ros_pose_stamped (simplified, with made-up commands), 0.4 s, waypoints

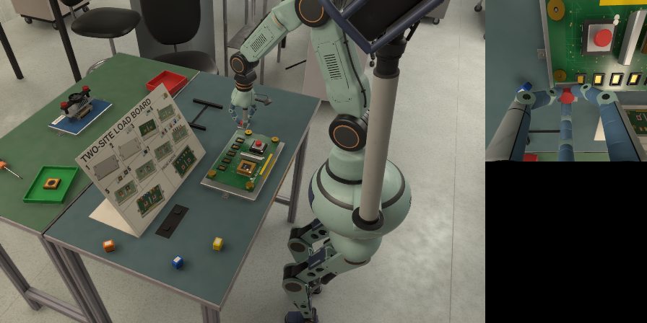R 347 -152 99, 1 -1 -100, 66 75 0, 16, tips 0 -14 146, 15 8 146, -14 8 145. Base. Camera 106 986 987, 15 -71 -68, -98 -21 1
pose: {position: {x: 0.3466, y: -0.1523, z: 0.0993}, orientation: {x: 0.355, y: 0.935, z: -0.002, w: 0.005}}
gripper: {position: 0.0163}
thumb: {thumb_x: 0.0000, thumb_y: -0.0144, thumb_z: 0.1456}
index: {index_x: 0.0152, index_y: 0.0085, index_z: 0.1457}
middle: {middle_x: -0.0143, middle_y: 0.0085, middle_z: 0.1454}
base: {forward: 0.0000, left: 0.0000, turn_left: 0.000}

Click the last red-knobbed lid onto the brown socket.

pose: {position: {x: 0.3110, y: -0.0254, z: 0.0988}, orientation: {x: 0.346, y: 0.938, z: -0.001, w: 0.000}}
gripper: {position: 0.0014}
thumb: {thumb_x: 0.0000, thumb_y: 0.0042, thumb_z: 0.1353}
index: {index_x: -0.0093, index_y: -0.0058, index_z: 0.1293}
middle: {middle_x: 0.0089, middle_y: -0.0050, middle_z: 0.1300}
